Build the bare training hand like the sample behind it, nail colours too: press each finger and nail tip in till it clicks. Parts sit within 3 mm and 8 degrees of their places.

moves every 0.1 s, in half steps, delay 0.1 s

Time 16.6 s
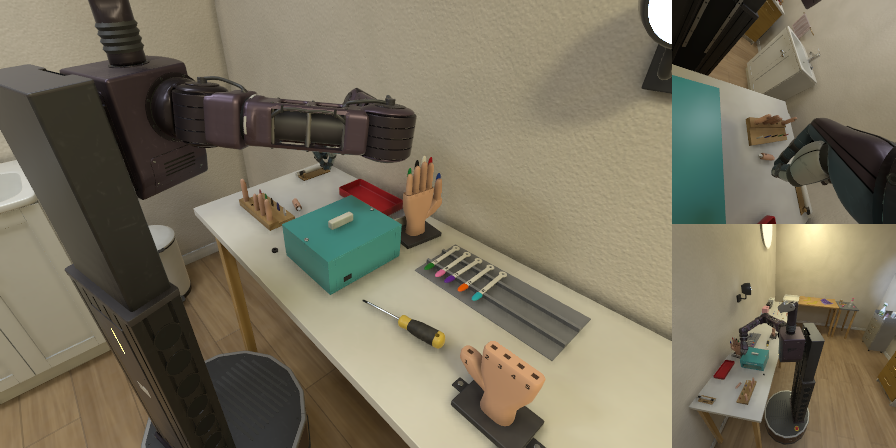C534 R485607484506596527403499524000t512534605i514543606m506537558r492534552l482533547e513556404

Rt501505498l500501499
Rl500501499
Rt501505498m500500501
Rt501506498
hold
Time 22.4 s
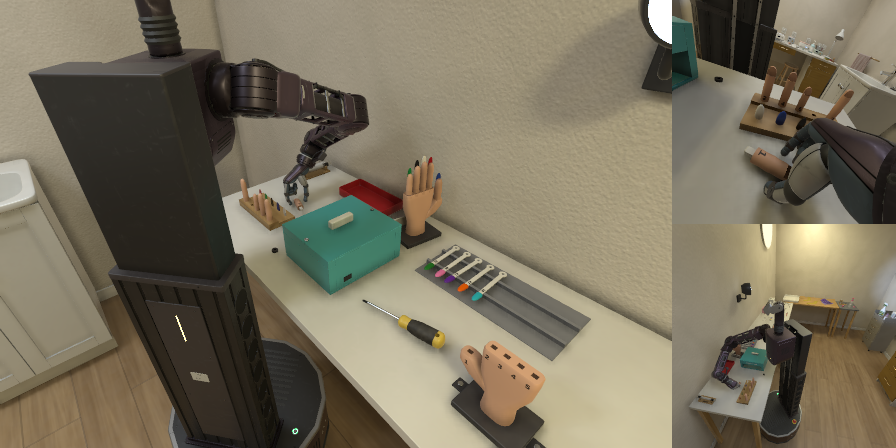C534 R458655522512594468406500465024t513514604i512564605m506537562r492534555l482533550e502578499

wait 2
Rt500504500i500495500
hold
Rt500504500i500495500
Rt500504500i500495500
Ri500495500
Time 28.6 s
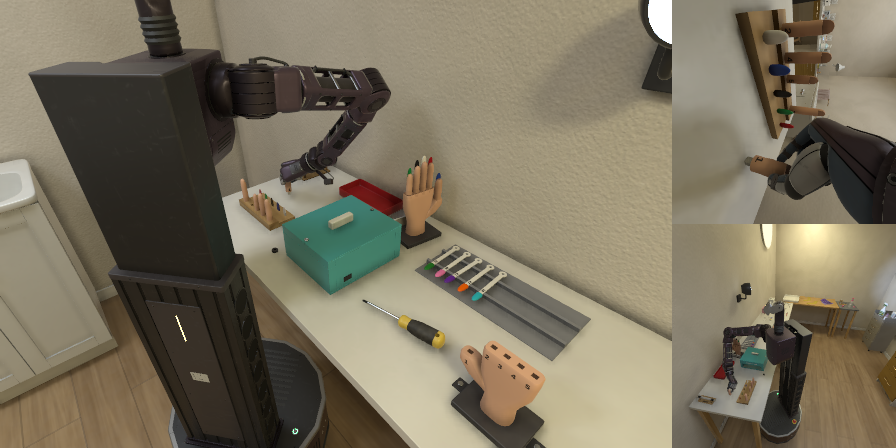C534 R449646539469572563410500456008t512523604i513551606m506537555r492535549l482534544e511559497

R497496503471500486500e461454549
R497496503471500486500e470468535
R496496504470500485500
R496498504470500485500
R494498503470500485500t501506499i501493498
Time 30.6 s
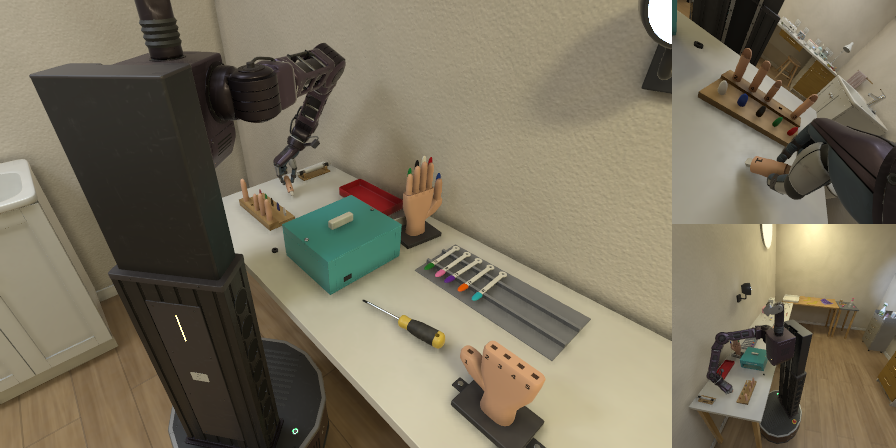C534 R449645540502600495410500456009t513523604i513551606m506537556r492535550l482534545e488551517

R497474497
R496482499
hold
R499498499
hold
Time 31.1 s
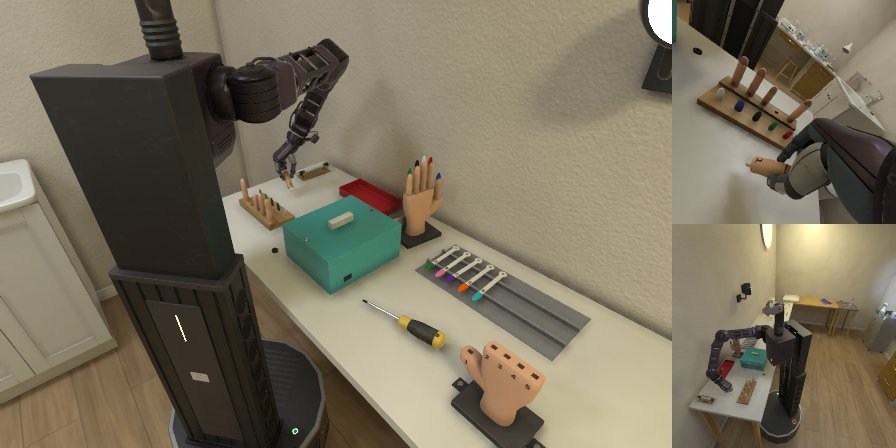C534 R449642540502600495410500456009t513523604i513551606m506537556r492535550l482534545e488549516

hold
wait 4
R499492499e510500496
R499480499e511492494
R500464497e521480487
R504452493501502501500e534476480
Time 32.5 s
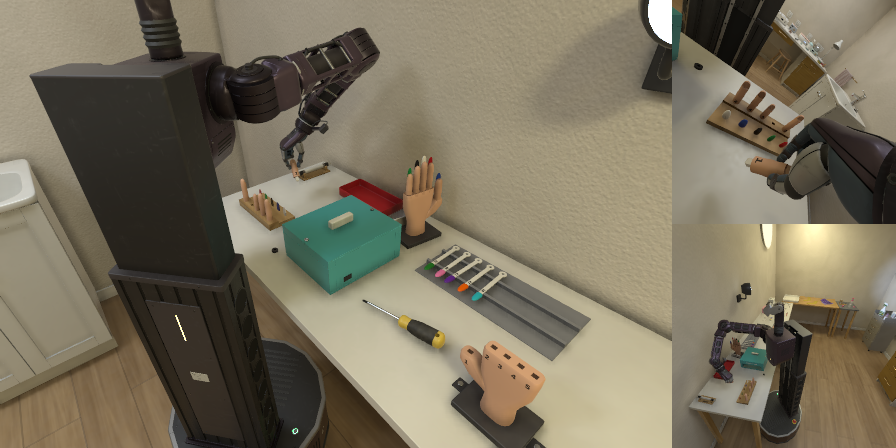C534 R460627529499600507405501470009t513523604i513551606m506537556r492535550l482534545e516541491

R573470424523528505500i501493498e586522327
R572472425524528504500t500508498i501492497m500500499r500500499l500500499e564538312
R573474424524530501500e538552298
R575478422523530500500r500501499e509554298
R576478423523530500500i501493498e482548305
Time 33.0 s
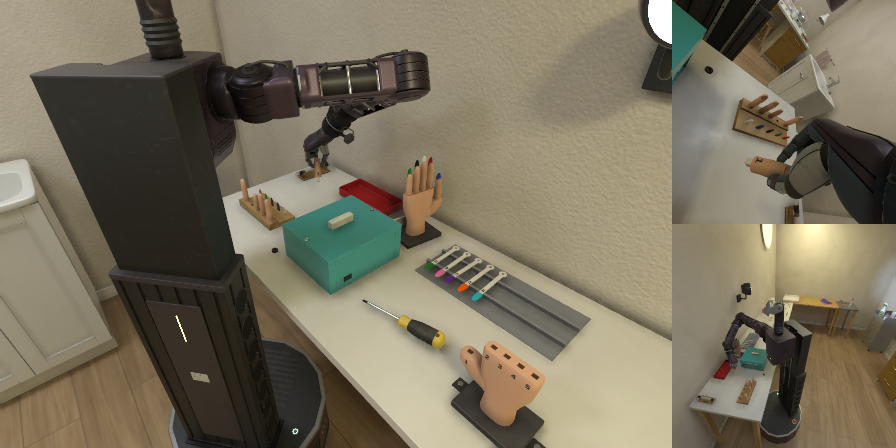C534 R482618508501595532400501499008t512523604i513550605m506537555r492535549l482534544e530551442

R575478425524528498500e458530324
R569482431521526495500e445524347
R553486448515520495500
R532490470510512498500
R515496487504506499500
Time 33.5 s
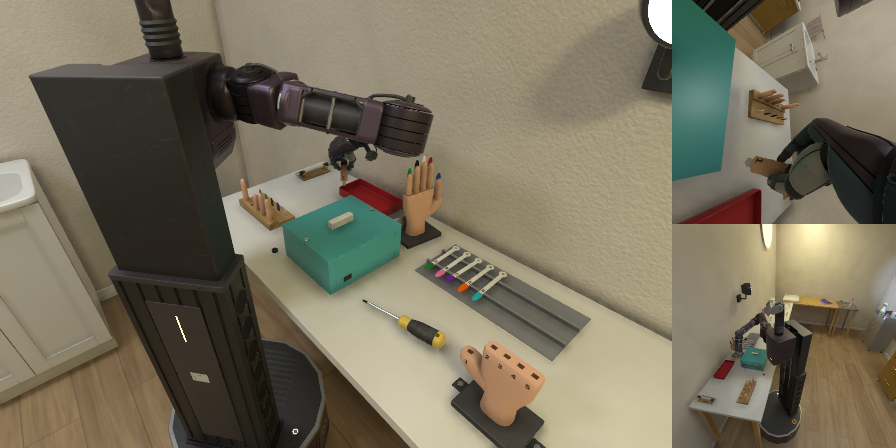C534 R498614494510588546402502518008t512523604i513551605m506537555r492536549l482534544e518558407

hold
hold
hold
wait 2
R497500503
R497500506
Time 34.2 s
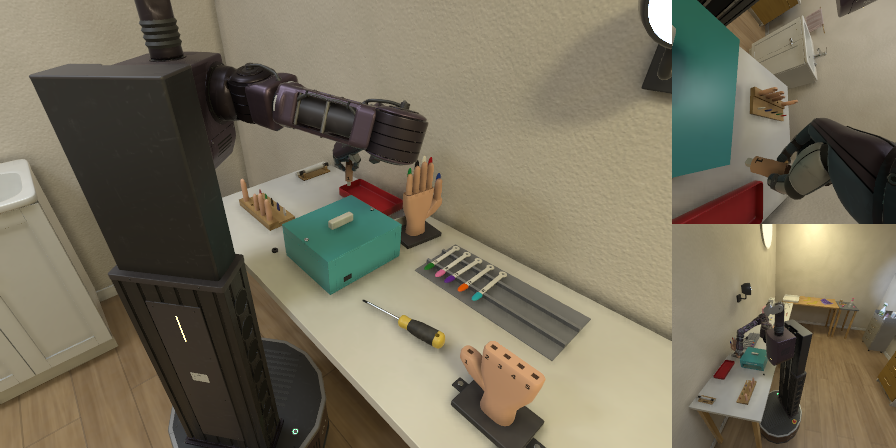C534 R499613493511588547402502520008t512523604i513551605m506537555r492536549l482534544e518558406

hold
hold
hold
B498499496
B491496485
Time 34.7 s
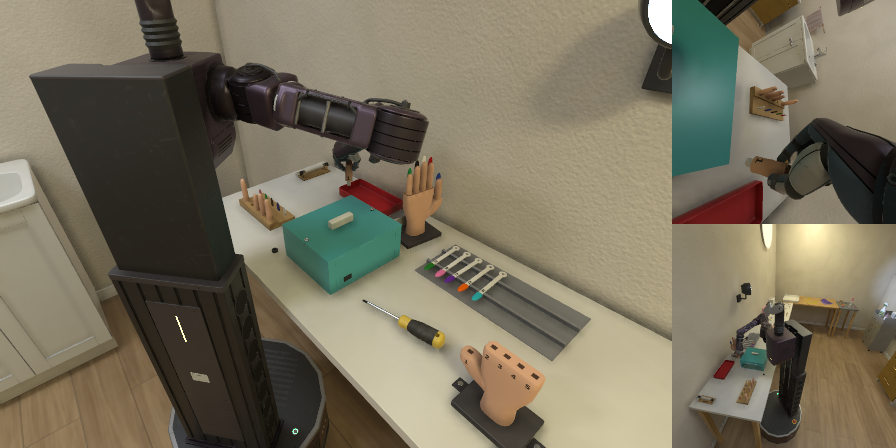C534 R499613493511588547402502520008t512523604i513551605m506537555r492536549l482534544e518558406

R499500499 B482491469
B473487453
B466484442
B461483434
B460482432
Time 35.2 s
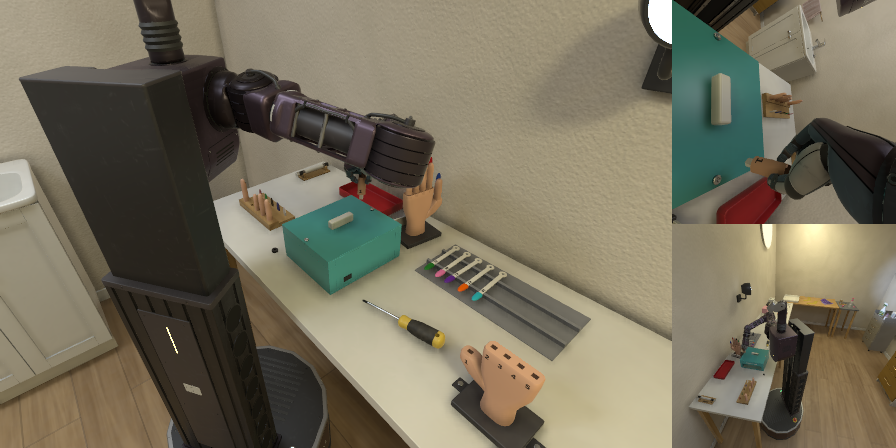C534 R510614464518588544406502535008t512523604i513551605m506537555r492536549l482534544e513558370

B463483435
B466485442
B472488452
B481491466
B491496483
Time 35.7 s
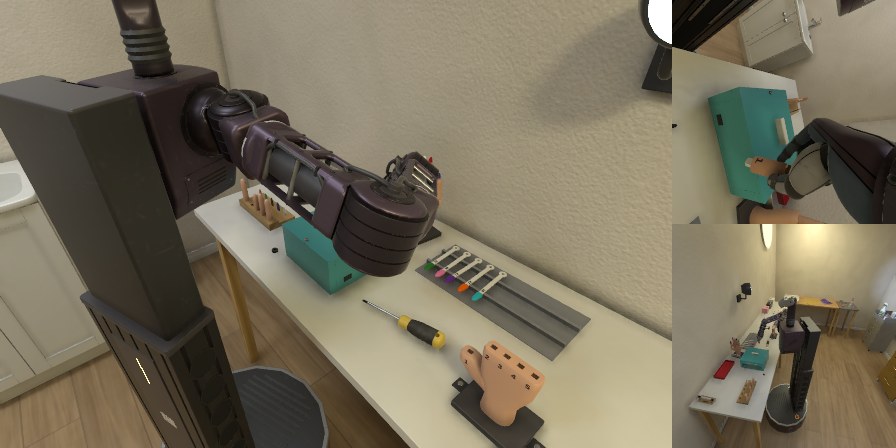C534 R515613419528587540417502556008t512523604i513551605m506537555r492536549l482534544e501558333

hold
hold
hold
hold
R498498495
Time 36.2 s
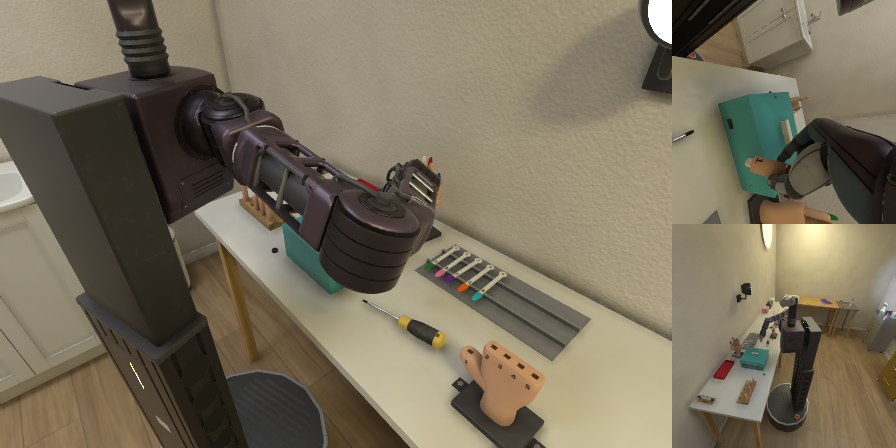C534 R516614419528588539417502556008t512523604i513551605m506537555r492536549l482534544e500558332

R499496487502502501500t502508498m500500499r500500499
R501492470504502501500
R506486440512500507500
R512482413520496514500e418532462
R518480400528490522500e432526471
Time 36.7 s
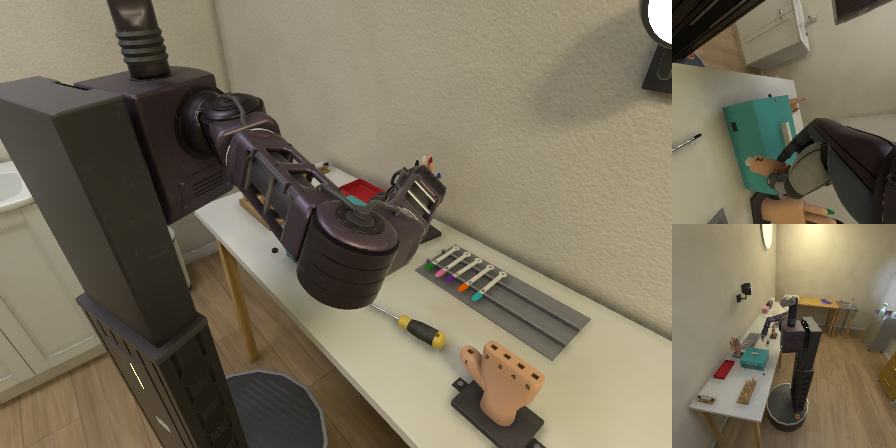C534 R517611409525586544417495556008t514523604i513551605m506537554r492536548l482534544e487561325

R522480399534486524500e467496485
R530480406530490518500e492472493
R535480411522496511500e511446498
R538480414510508497500e508426497
R542480413499522485500
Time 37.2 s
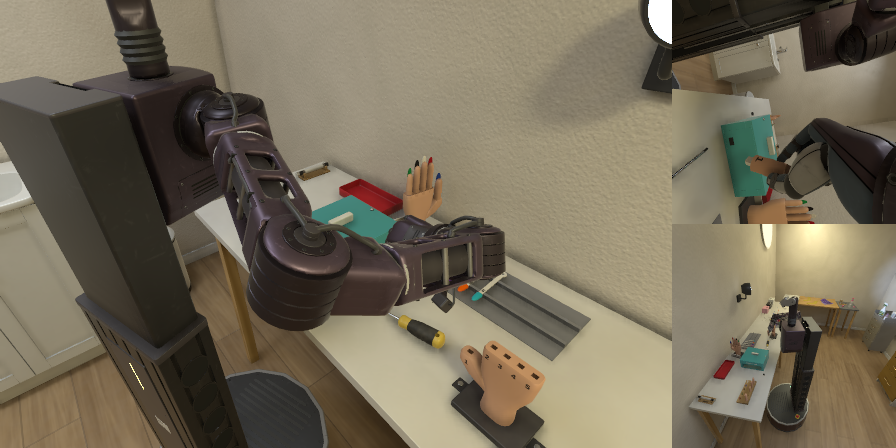C534 R523606384510575565416471547008t514523604i513551605m506537554r492536548l482534544e484552322

R547482417489534474500e475426492
R550484421481542467500e462428492
R554488427478542468500t499508498
R554494437485536473500
R547504452492524482500
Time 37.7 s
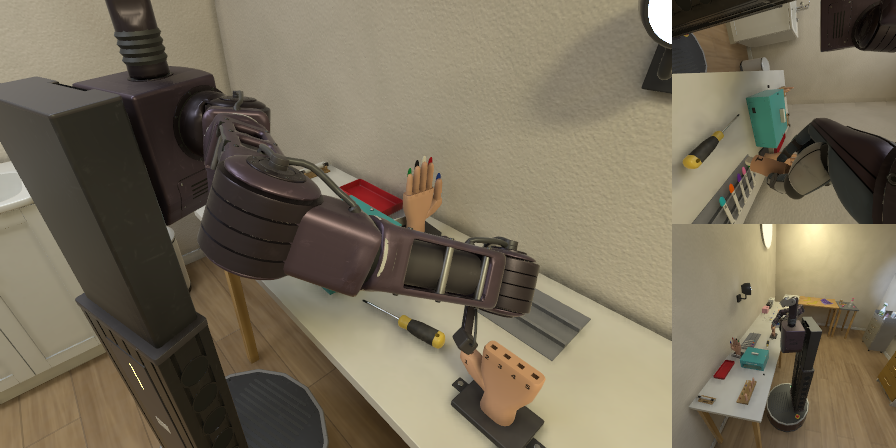C534 R538602362547574547432497573008t513523604i513551605m506537554r492536548l482534544e475540320

R533514470497514490500
R518518488
R505516498
R499510504
hold
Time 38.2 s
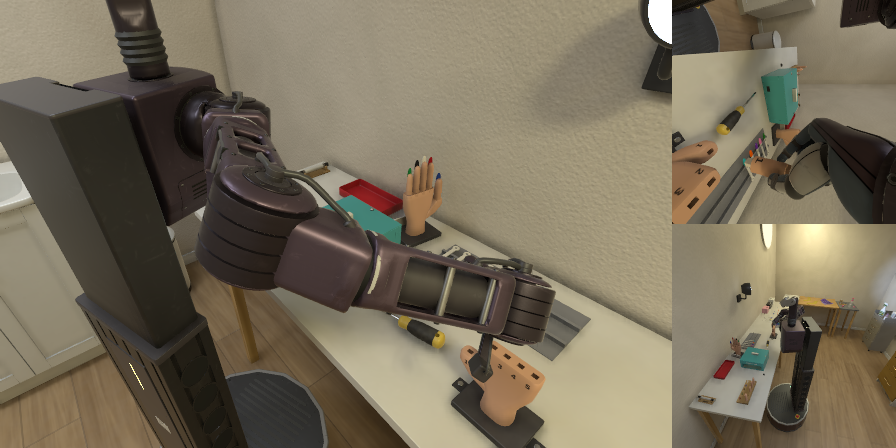C534 R544605356556572541439502579008t512523604i513551605m506537554r492536548l482534544e476543320

hold
hold
hold
hold
R500498504
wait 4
Rt501507499
hold
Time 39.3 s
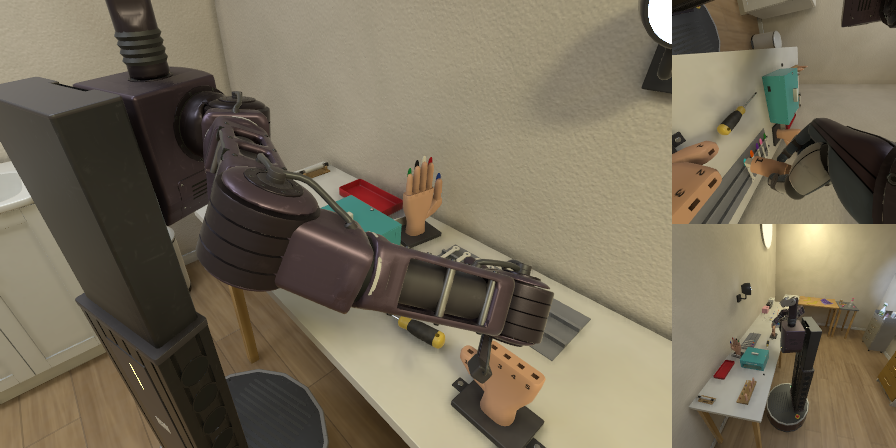C534 R544605356556572541439502579008t512523604i513551605m506537554r492536548l482534544e476543320

hold
hold
R498518499503502499500
R498538495506502500500
R498550495
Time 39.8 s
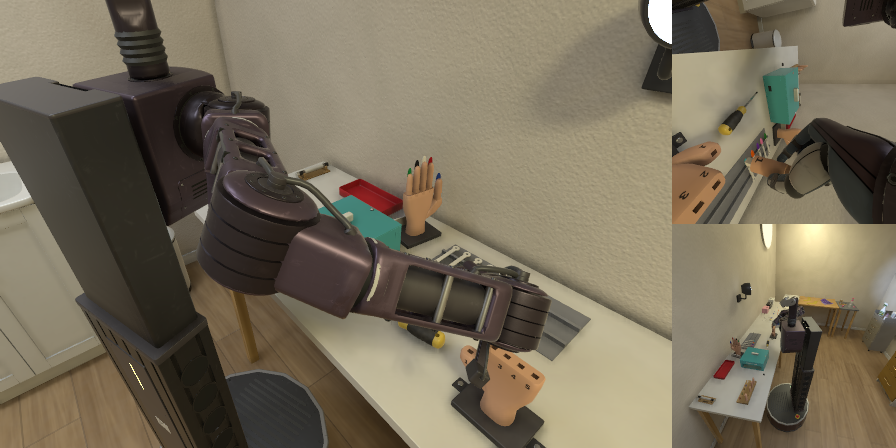C534 R544609355556571542439501580008t513523605i513551605m506537554r492536548l482534544e476546320

R500552500
R499544502
R499534504
R499520504
R499510502
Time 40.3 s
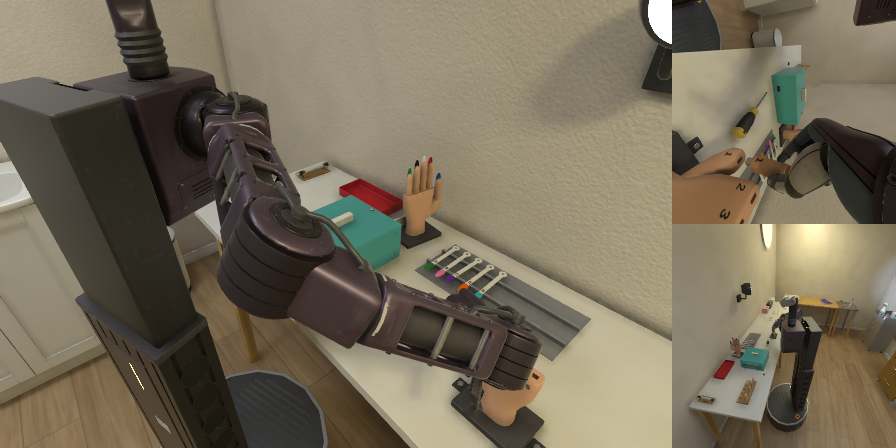C534 R544620355556571543439500580008t513523605i513551605m506537554r492536548l482534544e479553321

hold
R499500504
hold
Rt501508498
hold
hold
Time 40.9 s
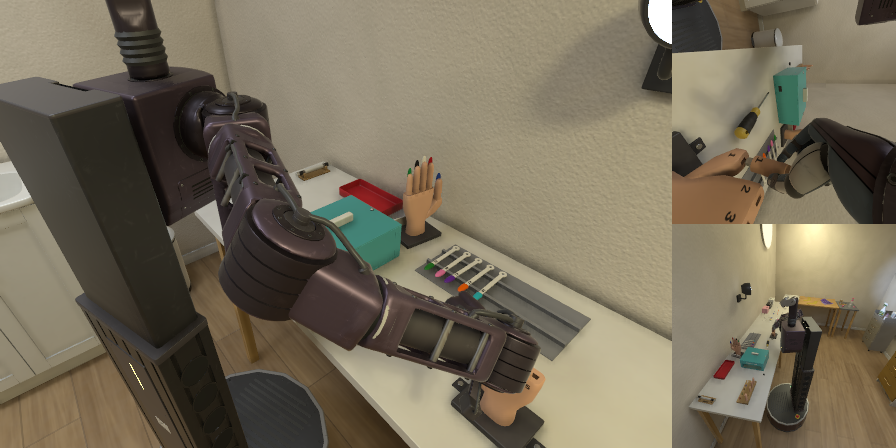C534 R544620355556571543439500580008t513523605i513551605m506537554r492536548l482534544e479553321

hold
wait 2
R499502502498502499500
R499504502496502499500
R499504502
R501506503
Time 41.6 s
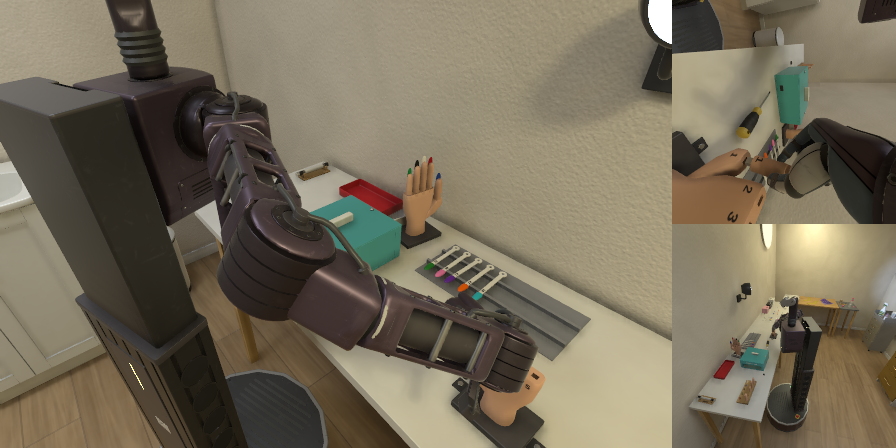C534 R544621355557571541440501580008t513523605i513551605m506537554r492536548l482534544e479553321

R501508503
R499508504
R499506504
hold
hold
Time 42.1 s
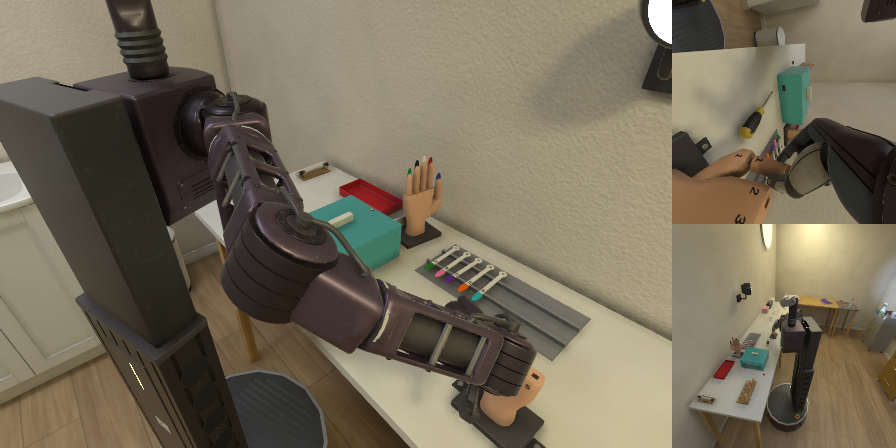C534 R544623355557571541440502580008t513523605i513551605m506537554r492536548l482534544e479554321

hold
R499502502
R499508502
R499508504
hold
hold
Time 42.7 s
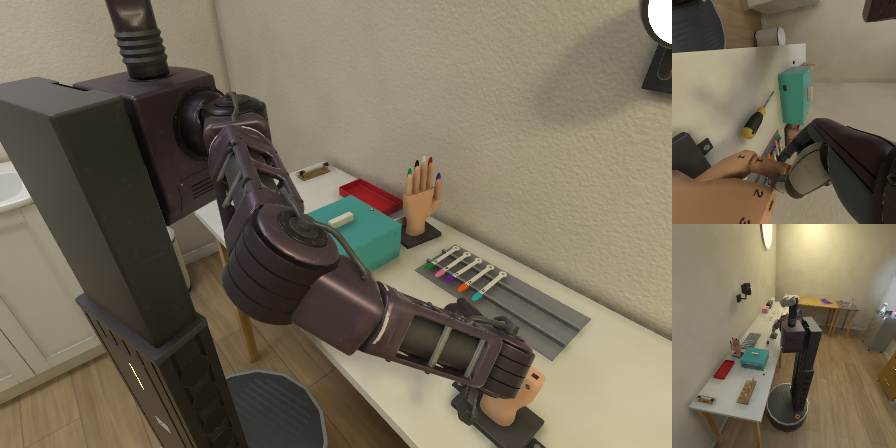C534 R544624355557571541440502580008t512524604i513551606m506537554r492536548l482534544e480555321

hold
Rt501504499i500496499
Rt501500500i500499500
Rt500498500i500502500
Rt500495500i500504500
Rt500495500
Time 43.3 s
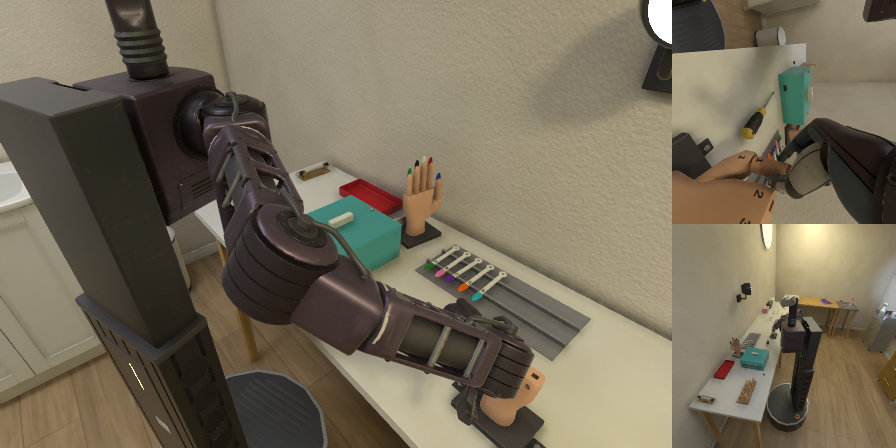C534 R544624355557571541440502580010t512523604i513554606m506537554r492536548l482534544e480555321

hold
Rt501495500
Rt501494500
R502502501t501493501
Rt501492501
hold
Rt501491501
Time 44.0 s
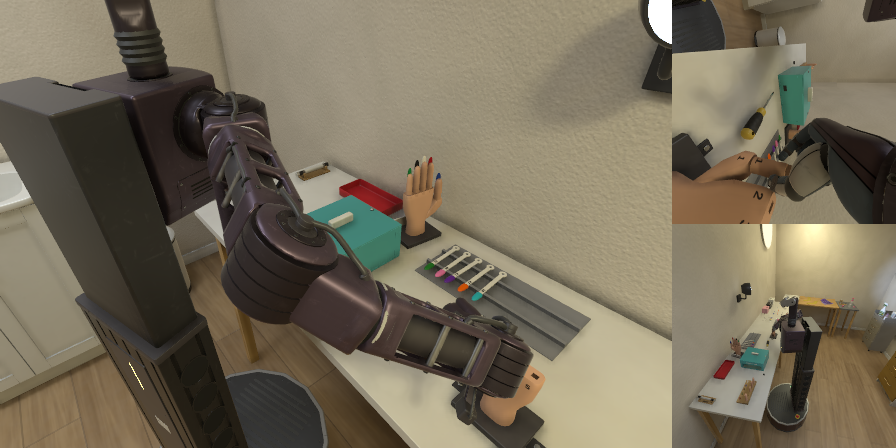C534 R544624355557571541440502580012t512522604i513556606m506537554r492536548l482534544e480555321

R501498498
R497494497t501490501
R494486493499502502500t501490501
R490476492499506502500t501490501
R490468494502516507500
R494466500502534511500t501491500e466476489
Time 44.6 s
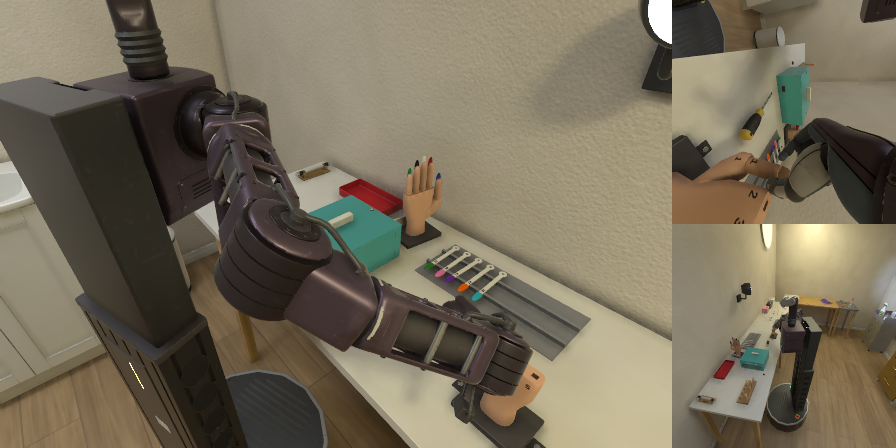C534 R542621353557572539443501582017t512517605i513556606m506537554r492536548l482534544e476551320

R500470506504554519500t500501500i500502500m500500502r500500501l500500501
R504476512504570523500t500507500m500499505r500500503
R508484514506578528500t500509500m500499506l501498503
R511490515506584530500m499500505r500500503l501498503
R514494514506588530500i500500499m499500504r500498504
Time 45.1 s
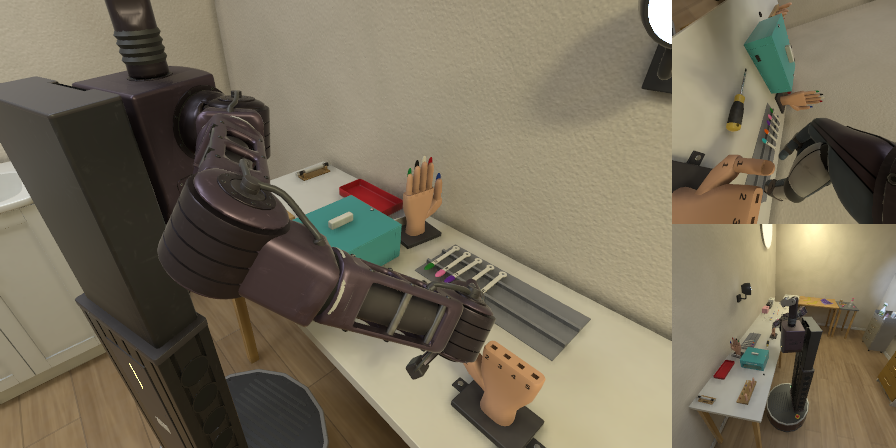C534 R543615354555583509497491600016t513518605i513558606m506536559r492536551l482533546e470539319

R514496514506588530500
R513498511506584530500t500501500r500499503l500500501
R512500509504578527500l500500501
R510502506502564522500l500500501
R507502505501544515500
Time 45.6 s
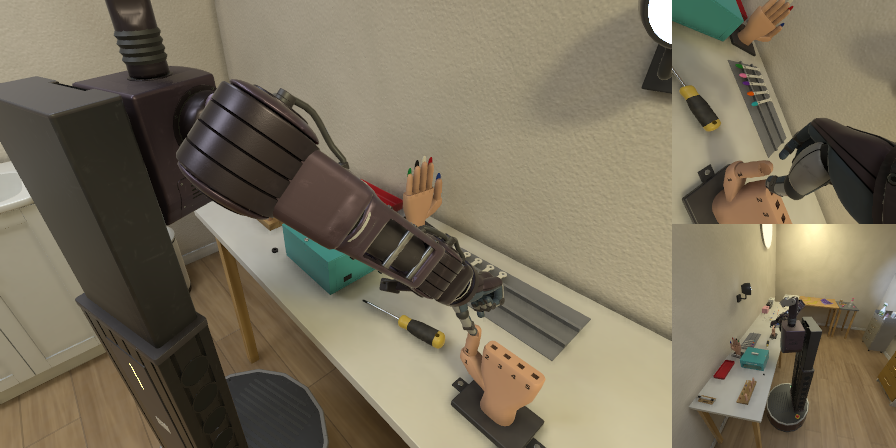C534 R546615355525595481568496574014t513520605i513558605m505536562r492534555l482532548e481524326

R503500503502524507500l500501501
R501498503501510503500
R499498502500502500500
hold
R500500504
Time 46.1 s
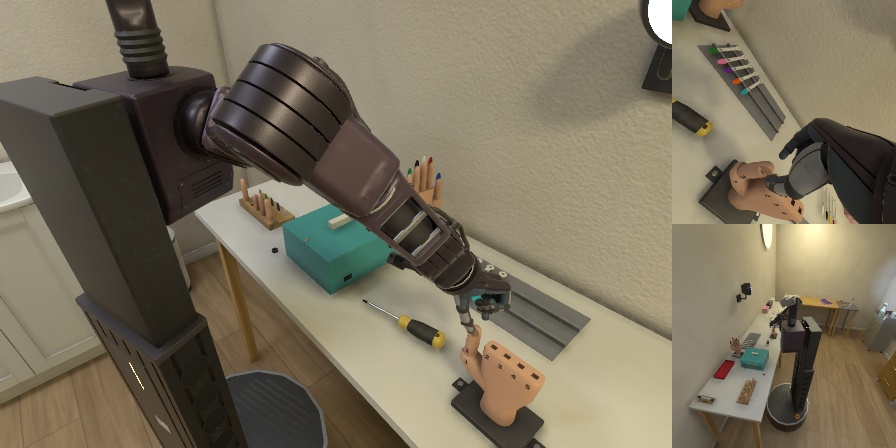C534 R546615355517596479579500561014t513521605i513558605m505536562r492534555l482533550e483523327

hold
hold
hold
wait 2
R499510502t500496499i500504500
R499522502
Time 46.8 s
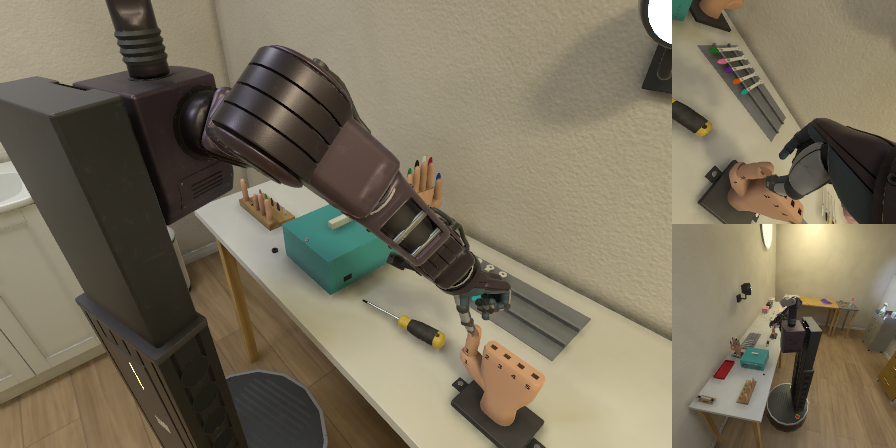C534 R546617356517596479579500562016t513519604i513560605m505536562r492534555l482533550e483524327

R499530502t500497500
R499532502
R499524502
R499516504
hold
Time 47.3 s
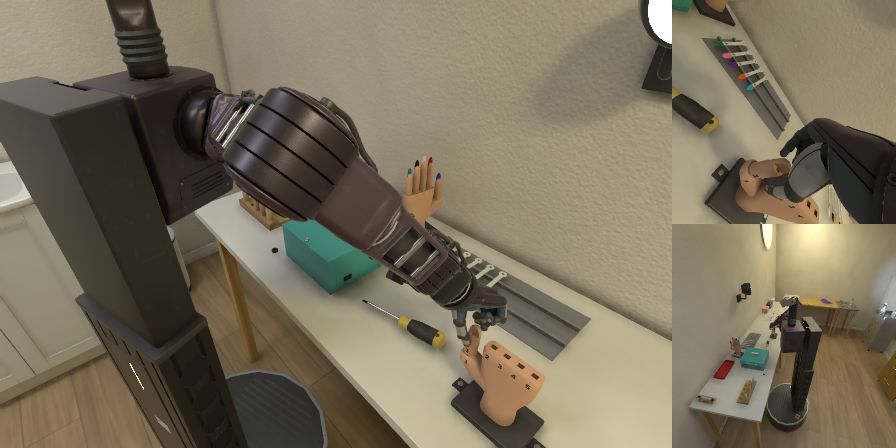C534 R546623356517596479579500562019t513517605i513562605m505536562r492534555l482533550e484530325

hold
hold
Rt500506500i500496500
hold
Rt500506500
Rt500505500i500496500
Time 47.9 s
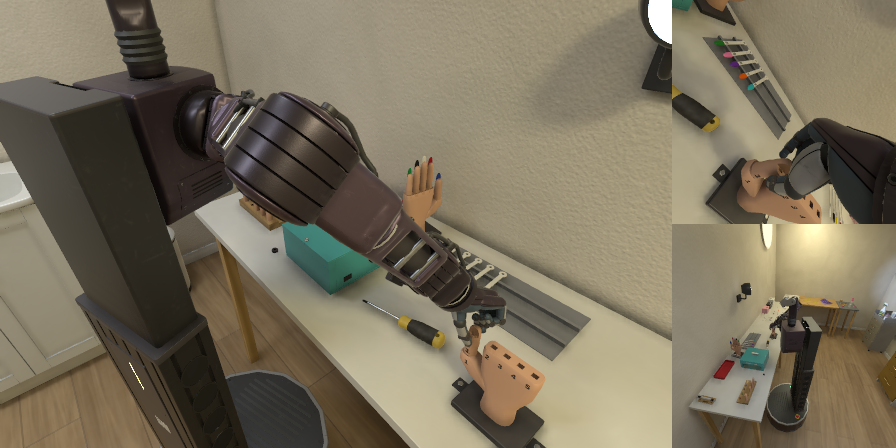C534 R546623355517596479579500562012t513523605i513558605m505536562r492534555l482533550e484531325

Rt500504500
Rt500505500i500496500
Rt500500499i500496500
Ri500496500
Rt500505499i500498500
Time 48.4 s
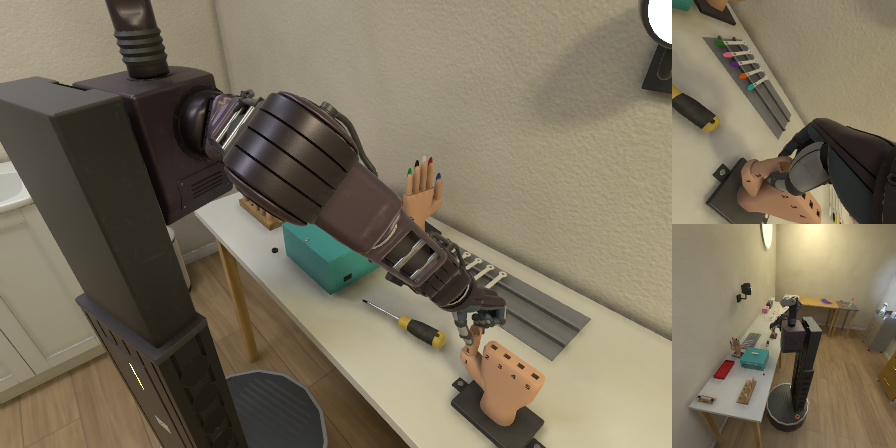C534 R546623355517596479579500562009t513524605i513555605m505536562r492534555l482533550e484531325

Rt500511498i500495498m500500498r500500498l500500499
Rm500500497l501500498
Ri501494498r500500497
Rt501509498m500500497l501500498
Rm500500497r500500498l500500498
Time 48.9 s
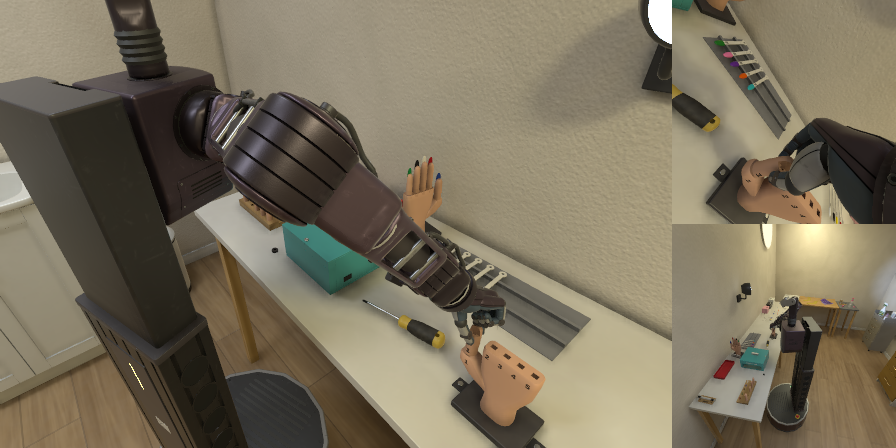C534 R546623355517596479579500562007t513526605i513555605m505536558r492534552l483533547e484531325

Ri501493498r500500498
R501502503498504499500t502519493i502483494m500500498r500500498l500501498
R501504503498512499500t504532484i505470485m500501498r500501498
R501510503500514500500t507541474i508462476
R501518503m500501498r500501498l500501499
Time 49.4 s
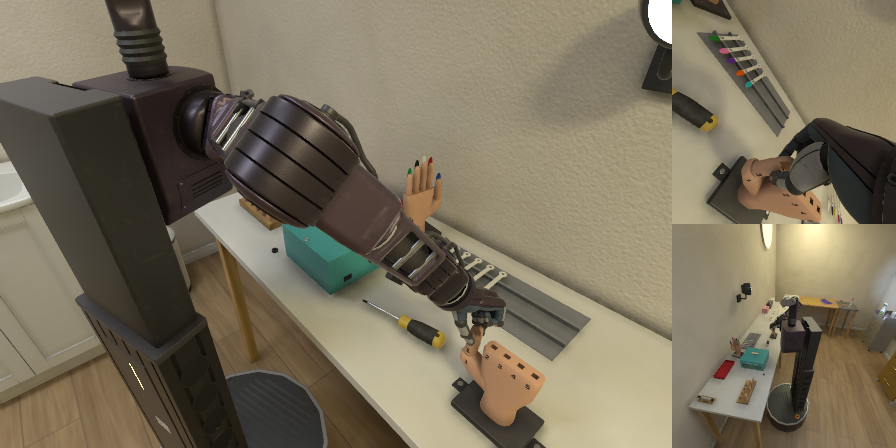C534 R546624355516596477582500557005t512528604i513554605m505537555r492535550l482534545e485532325

R502524501m500500498l500501498
R504528501t508539476m500500498r499501498
R504528500t508539476
hold
hold
